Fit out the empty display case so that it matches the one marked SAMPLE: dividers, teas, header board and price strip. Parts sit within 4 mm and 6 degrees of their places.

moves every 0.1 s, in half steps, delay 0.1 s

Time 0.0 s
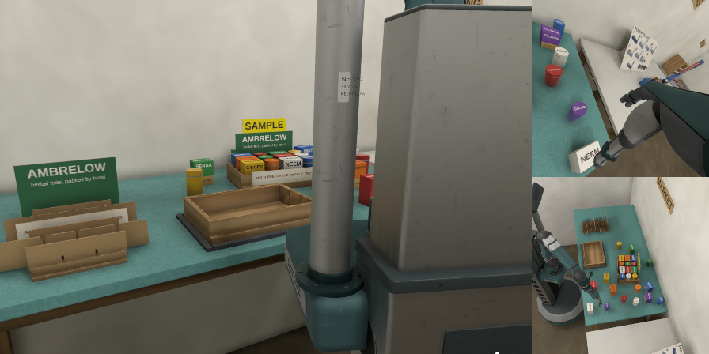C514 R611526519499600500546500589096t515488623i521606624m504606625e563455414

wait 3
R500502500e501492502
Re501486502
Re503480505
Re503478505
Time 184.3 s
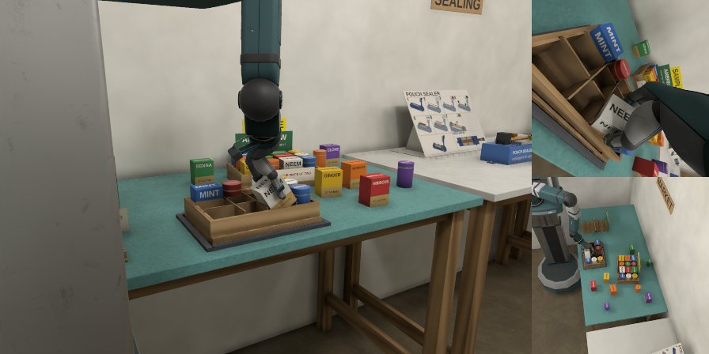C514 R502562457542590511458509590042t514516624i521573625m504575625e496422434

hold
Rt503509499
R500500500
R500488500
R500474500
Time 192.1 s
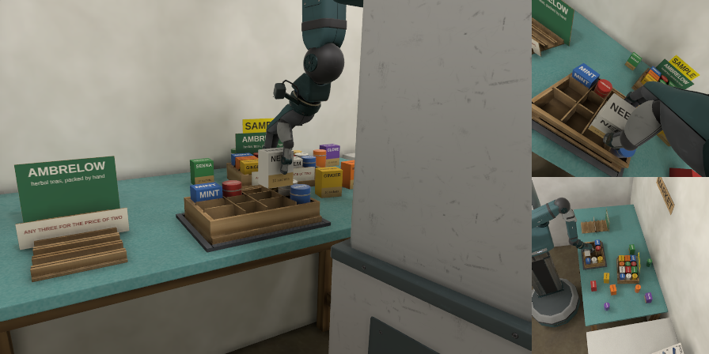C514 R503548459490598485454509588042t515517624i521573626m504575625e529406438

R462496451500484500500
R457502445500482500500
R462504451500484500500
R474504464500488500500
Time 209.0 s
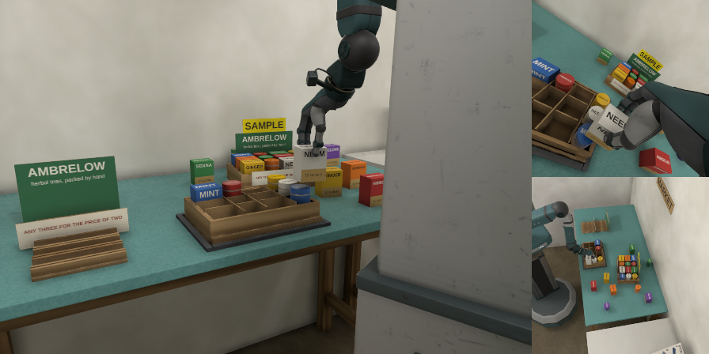C514 R522540470487599496468500595042t515517624i521573625m504575625e543400443

B500500501
B496500511
B489500529
R498500496500500500500 B482499547
R495498494 B479499556
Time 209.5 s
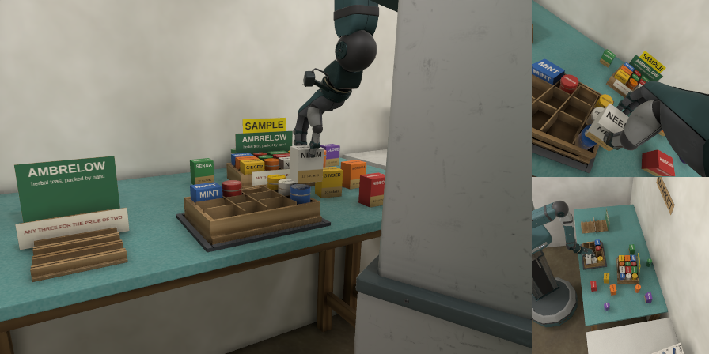C514 R518540467487599495465500594042t515517624i521573625m504575625e540400441

B481499552
B487499538
R506500504 B494500518
hold
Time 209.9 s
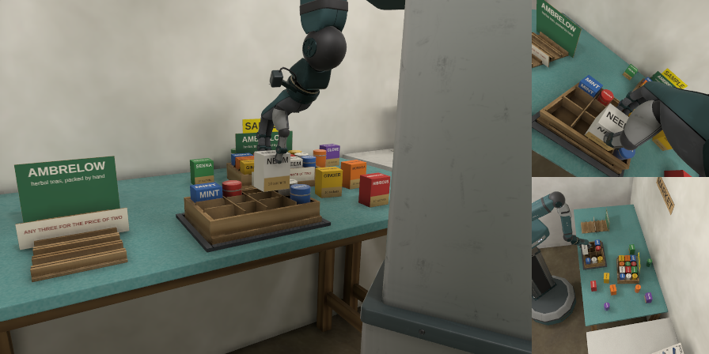C514 R499540451488599494452500588042t515517624i521573625m504575625e525400429

hold
R500500500
hold
hold
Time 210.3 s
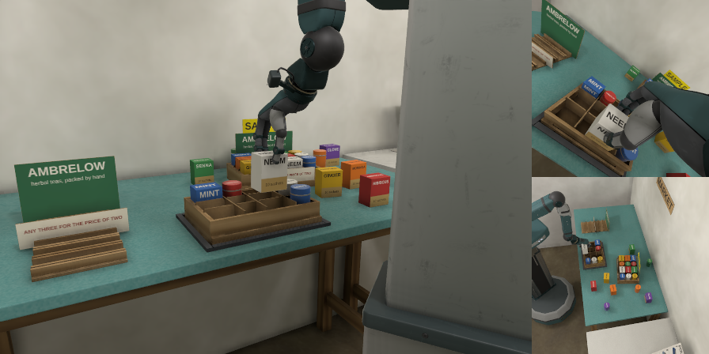C514 R499540451488599493452500588042t515517624i521573625m504575625e524400429

hold
R505500511
R513500521501502498500
R518500532501504496500
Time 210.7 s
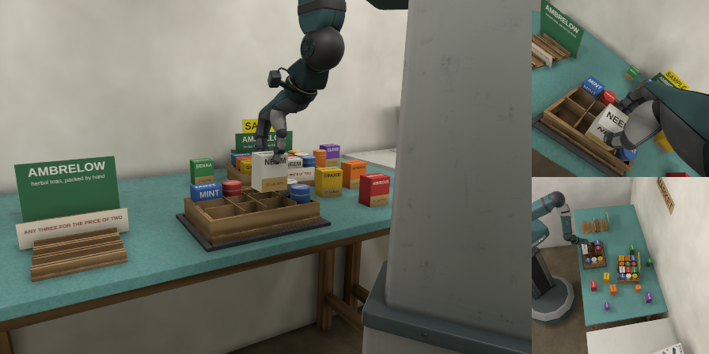C514 R499540452488599494452500588042t515517624i521573625m504575625e525400429

R519502536501504496500
R513516523
R507530508
R502536501
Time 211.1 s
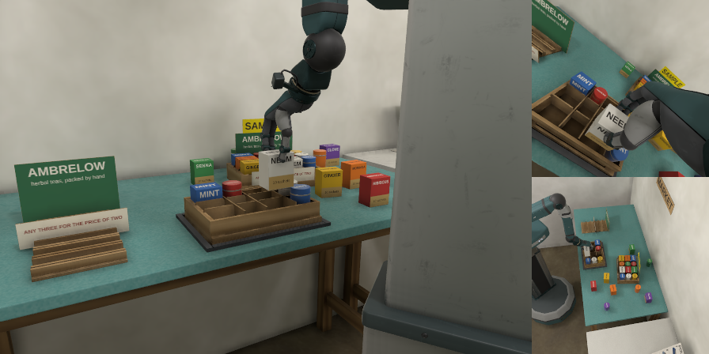C514 R503541458490599494454501589042t515517624i521573625m504575625e528401432

R500534500
R500532500
R502536499
R502546499
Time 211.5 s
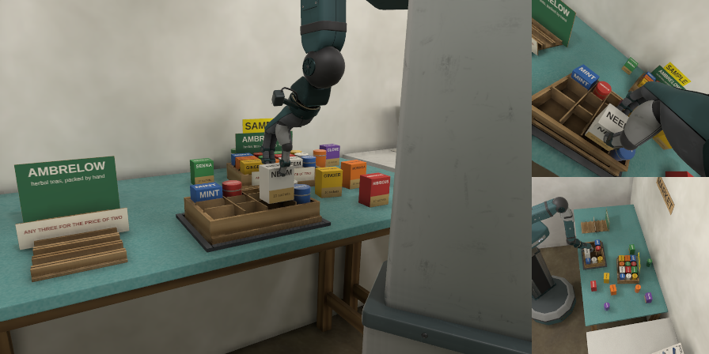C514 R503549458491599494454501589042t515517624i521573625m504575625e526408434

R500556500
R500552500
R500538500
R500520500
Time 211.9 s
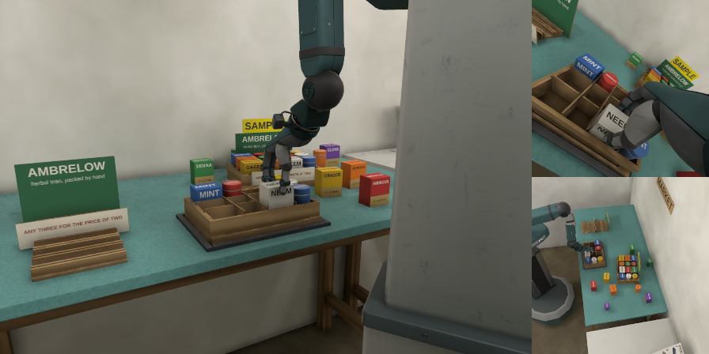C514 R503559458491599494454501589042t515517624i521573625m504575625e525419436

hold
hold
Rt500506499i500496499
Rt500502500i500499500
Rt500499500i500501500m500501500
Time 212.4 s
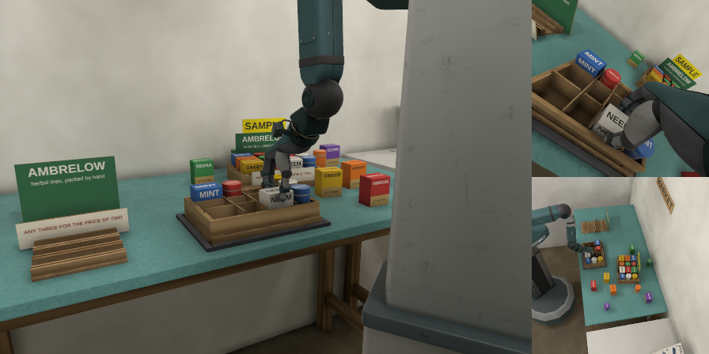C514 R503562458490599494454501589043t515517624i521574625m504575625e525422436

Rt500497500i500503500m500504500
Rt500496500i500504500m500504500
hold
Rt500499500i500503500m500502500
hold
R502494499
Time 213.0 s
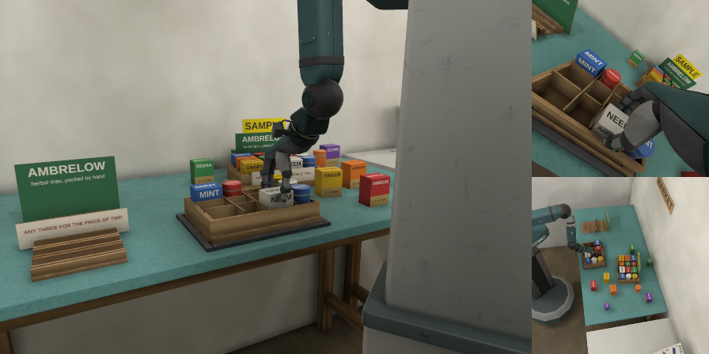C514 R503562458491599494454501589051t515513624i521578625m504579625e525422436

R502472499
R502450508
R512456547500508500500
R527476592501514498500
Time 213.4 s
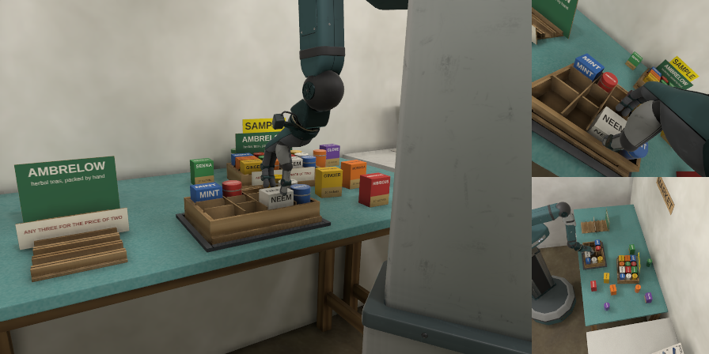C514 R503557458491599495454501589051t515513624i521579625m504580625e526416436

R535492619501518498500
R539498626501518498500
R546500626501518498500
R550498627501516498500
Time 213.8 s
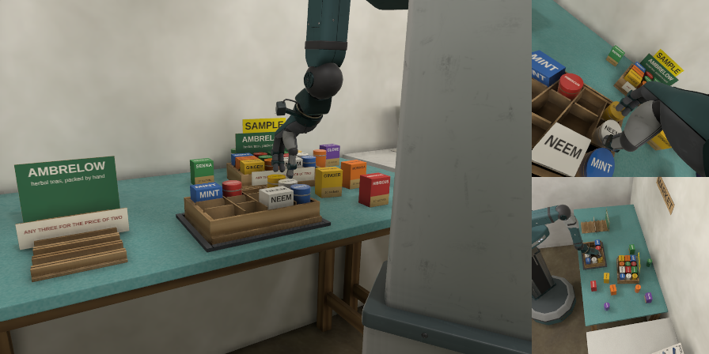C514 R509554480491600496465501594051t515513624i521579625m504580625e535415441

R556500625501516498500
R559500622501516498500
R562500619502516499500
R564498617504514499500
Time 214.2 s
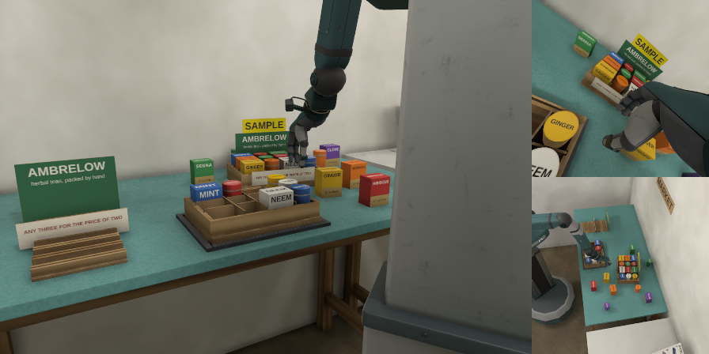C514 R519554506493600497476501597051t515513624i521579625m504580625e546421447

R561498607503512497500
R552500591501510498500
R539500568
R528500546502504499500
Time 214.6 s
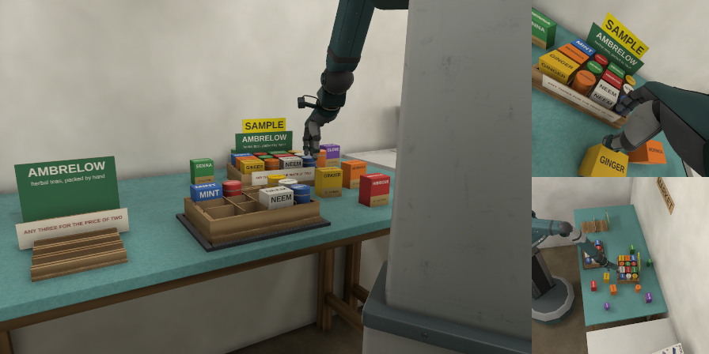C514 R531554529494600498485501599051t515513624i521579625m504580625e554430450

R515500523
hold
R502500499
hold
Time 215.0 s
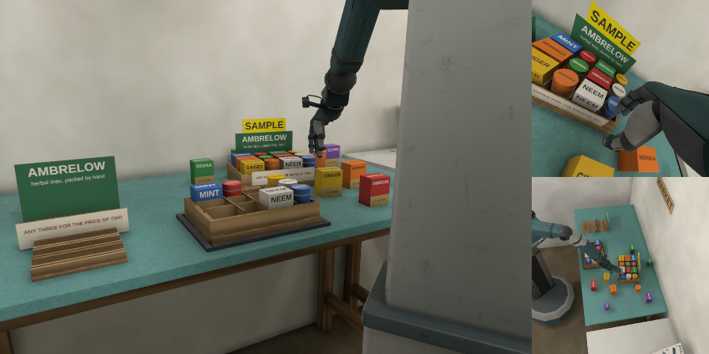C514 R535554535494600499487500599051t515513624i521579625m504580625e557435451

hold
B507500502
B519500504
B533500506
B544500507
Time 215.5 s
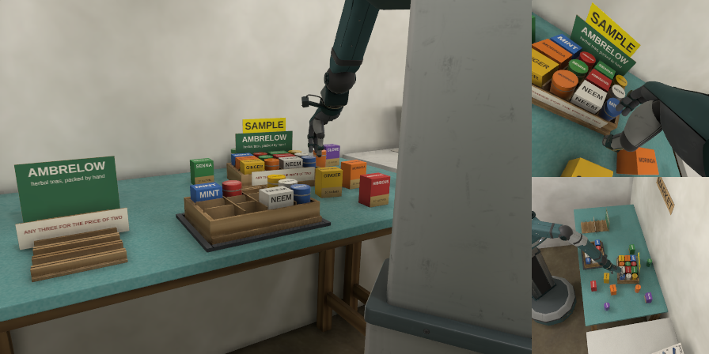C514 R534553537494600499486500599051t515513624i521579625m504580625e557435454

B554500509
B561500511
B565501513
B565501514
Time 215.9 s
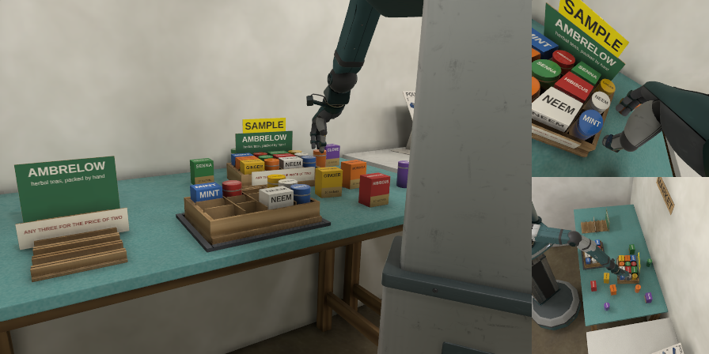C514 R539553556494600499484500599051t515513624i521579625m504580625e564435473

R500500500500500500500 B562501512
B556500510
B547500509
B536500508
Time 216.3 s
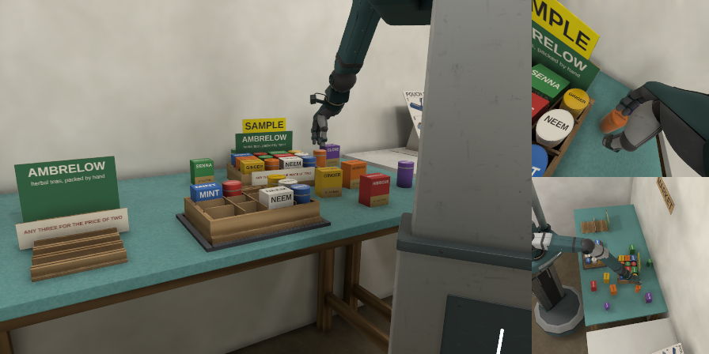C514 R542554579494600499480500598051t515513624i521579625m504580625e571434496

B523500506
hold
hold
hold
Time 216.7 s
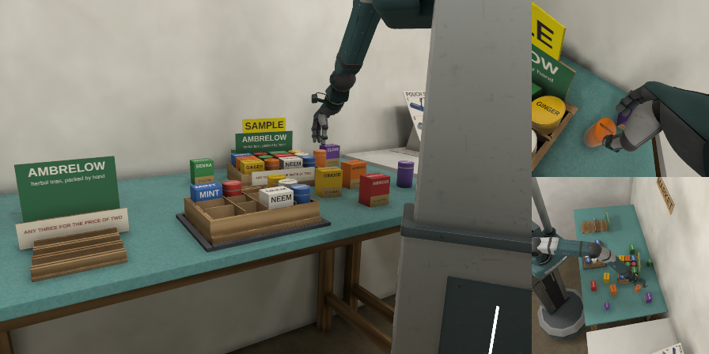C514 R544554588494600498479500598051t515513624i521579625m504580625e573434506

hold
hold
R500520498500498498500t500498500i500503500m500503500
R499538494502496498500
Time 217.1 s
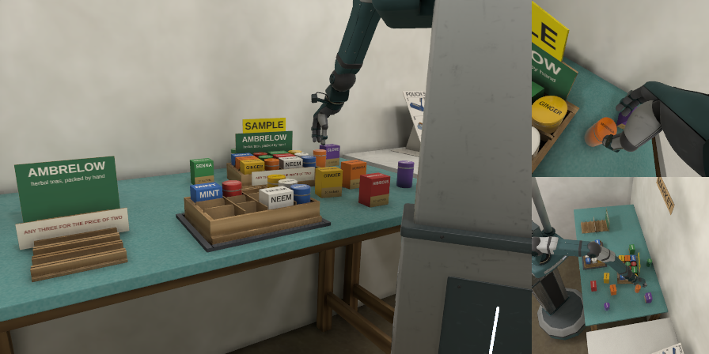C514 R544554588494600499479500598051t515513624i521579625m504580625e573434506

R501544496
R502536500
R500526500500500500500
R500516500
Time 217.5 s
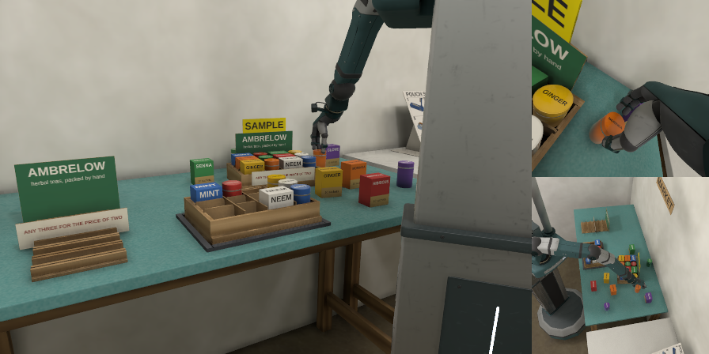C514 R544562587496600499477500597056t515512624i521582625m504582625e573442505

R500508500
hold
hold
hold
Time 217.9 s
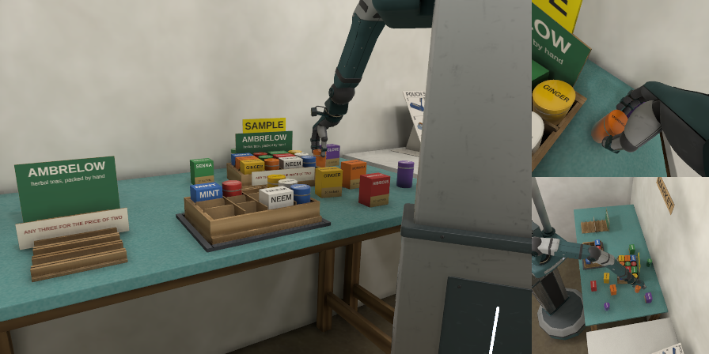C514 R543564587496600499477500597056t515511624i521582625m504582625e573445505

hold
R501500496t500506500i500494500m500494500
Ri500489500m500489500
Ri500495500
Rt500504500i500495500m500495500
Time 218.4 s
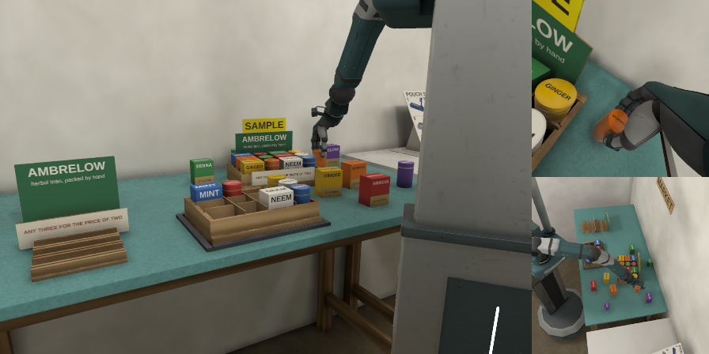C514 R544564586496600499477500597044t515516624i521575625m504575625e573445505

Rt500501500i500499500m500501500
Rt501505500i499496500m500500499
Rt501508499i499495499m500498499
R500496498
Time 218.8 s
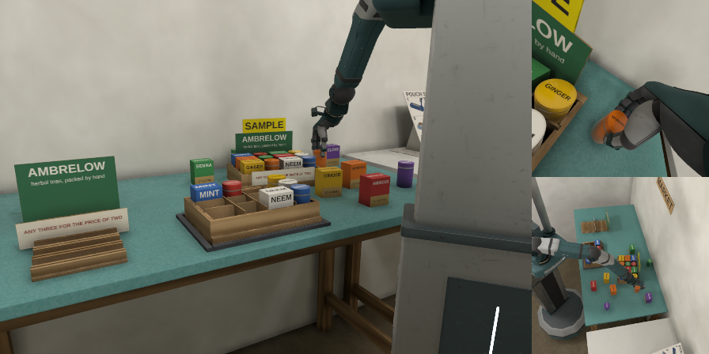C514 R544564586496600499477500597042t515517625i521573626m504574625e573445505

R500474498t500508499i500494499m500496500
R500446500
R500414500
R496398491t500507499i500495499
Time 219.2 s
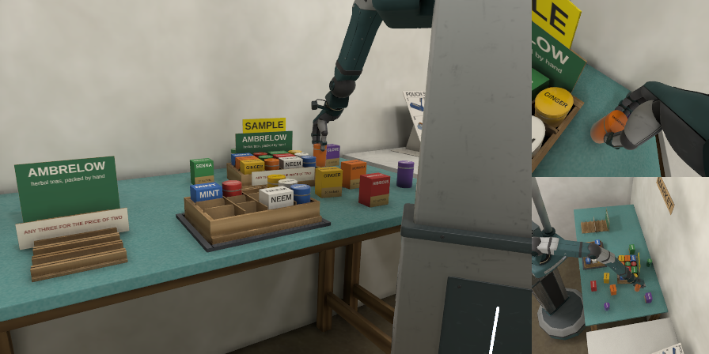C514 R543557586495600499477500597040t515518624i521573625m504573625e573439505

R477412458500494500500t500506499i500496499m500498499
R456444423498488498500t500507499i500495499m500497499
R441472402498484498500t500508499
R436488395498482500500
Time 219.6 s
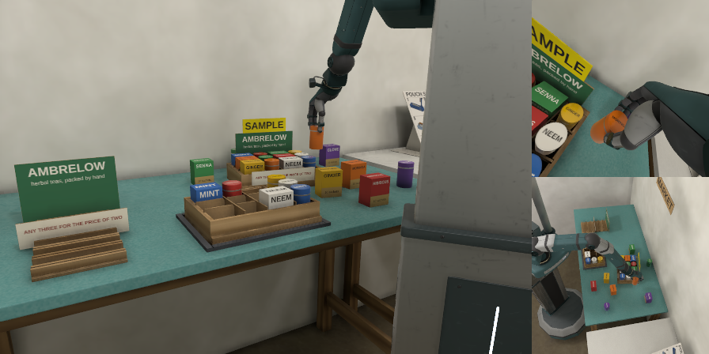C514 R538541576496600499471500596041t515517624i521572625m504573625e570418503

R437494388500482500500
R441496388500482500500
R442498385498480500500
R442500385498480498500
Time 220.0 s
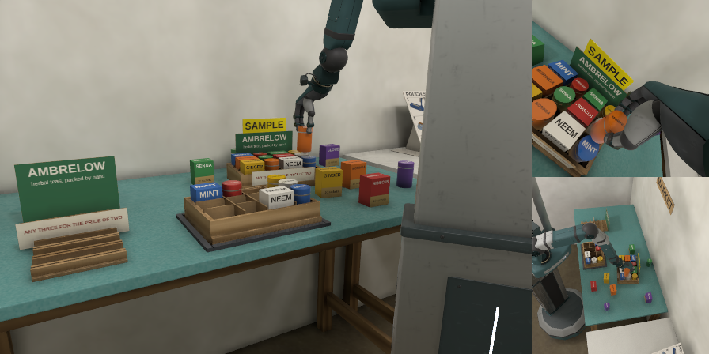C514 R526539553496600499459499591040t515517624i521572625m504573625e561408497

R442500385498478500500
R446500384500478500500
R452500395500480500500
R459502410498482500500
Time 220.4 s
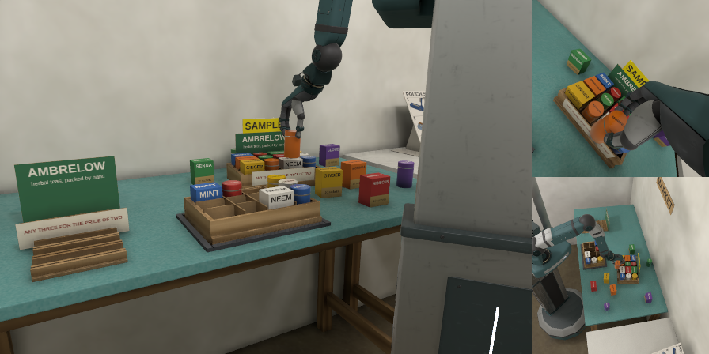C514 R515539529496600498445499584040t515517624i521572625m504573625e551403490

R470502435498488500500t501507499
R479500455498492500500i500496500m500498500
R487500476500494500500t501506500
Rt500506499
